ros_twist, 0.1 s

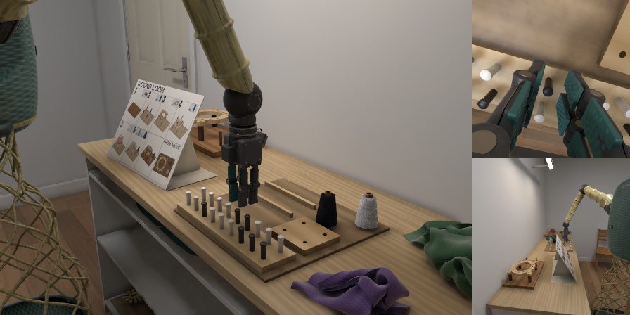R 476 -675 93, 0 1 -100, -3 -100 -1, 26. Base. Camera -97 -1460 521, 55 77 -33, 81 -58 -1

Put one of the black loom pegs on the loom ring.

twist: {linear: {x: -0.004, y: 0.000, z: -0.033}, angular: {x: 0.00, y: 0.00, z: 0.00}}
gripper: {position: 0.026}
cmd_vel: {linear: {x: 0.000, y: 0.000}, angular: {z: 0.00}}
